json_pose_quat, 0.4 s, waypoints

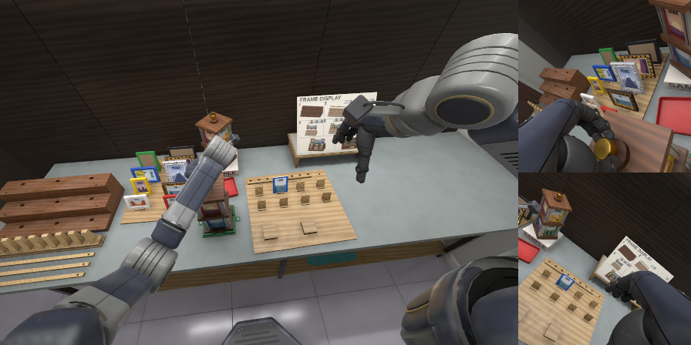R 401 -241 567, 0 0 -100, 100 0 0, 96, tips 15 -12 123, 21 106 124, 4 106 125, -13 107 122, -28 104 102. L 589 123 305, 0 -1 -100, -60 -80 1, 20, tips 16 -33 123, 25 -66 125, 5 -70 126, -10 -41 57, -22 -41 51. Base. Head -7 48. Camera 114 -12 870, 66 -8 -75, -12 -99 0
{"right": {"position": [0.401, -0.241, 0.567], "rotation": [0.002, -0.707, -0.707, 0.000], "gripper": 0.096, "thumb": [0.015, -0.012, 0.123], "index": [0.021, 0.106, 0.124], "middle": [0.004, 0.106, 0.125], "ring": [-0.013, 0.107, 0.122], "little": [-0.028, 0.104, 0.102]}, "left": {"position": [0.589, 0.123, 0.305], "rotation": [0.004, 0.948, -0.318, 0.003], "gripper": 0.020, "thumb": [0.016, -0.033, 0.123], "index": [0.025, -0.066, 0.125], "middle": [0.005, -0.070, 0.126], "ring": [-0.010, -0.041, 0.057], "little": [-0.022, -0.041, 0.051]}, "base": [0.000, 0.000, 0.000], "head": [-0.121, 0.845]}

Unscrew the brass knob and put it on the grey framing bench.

{"right": {"position": [0.399, -0.240, 0.568], "rotation": [0.001, -0.707, -0.707, 0.000]}, "left": {"position": [0.587, 0.123, 0.308], "rotation": [-0.003, 0.994, -0.110, 0.001], "gripper": 0.005, "thumb": [0.016, -0.057, 0.113], "index": [0.022, -0.053, 0.121], "middle": [0.005, -0.055, 0.120], "ring": [-0.010, -0.043, 0.056], "little": [-0.022, -0.042, 0.051]}, "base": [0.000, 0.000, -0.001]}
